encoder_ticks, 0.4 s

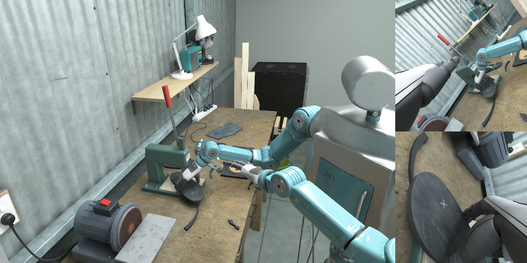R joints 6 31 24 94 30 -66 -33, 444 -551 45, 6 -35 -94, 99 12 2, 96, tips 15 -11 123, 20 104 125, 5 100 126. L joints 80 18 -74 104 79 -42 1, 404 -133 286, 6 -41 -91, -13 90 -42, 30, tips 56 -104 74, 27 -143 97, 4 -154 102. Torso joints 417. Camera 835 490 847, -37 -83 -42, -90 42 -5
2116,2404,2323,3119,2387,1298,1671,96,15,-11,123,20,104,125,5,100,126,2959,2257,1201,3228,2947,1570,2063,30,56,-104,74,27,-143,97,4,-154,102,417

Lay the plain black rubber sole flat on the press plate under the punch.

2116,2404,2321,3119,2384,1297,1672,96,15,-26,116,21,119,117,4,116,120,2959,2257,1201,3227,2947,1570,2063,30,56,-104,74,27,-144,97,4,-154,102,417
